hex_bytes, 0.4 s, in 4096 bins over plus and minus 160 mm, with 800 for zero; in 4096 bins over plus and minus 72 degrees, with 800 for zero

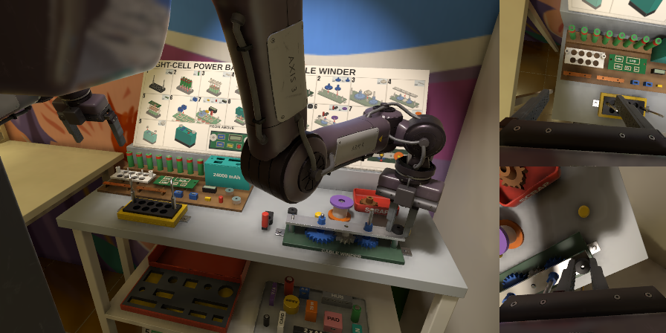R 321 396 531, 0 100 0, 80 0 -59, 22. L -380 273 730, 7 94 34, 98 0 -19, 110. Base. Camera 457, 0 43 90, 100 -1 0

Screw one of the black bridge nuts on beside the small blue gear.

800800800800800994FFB800800800800800800000800800800
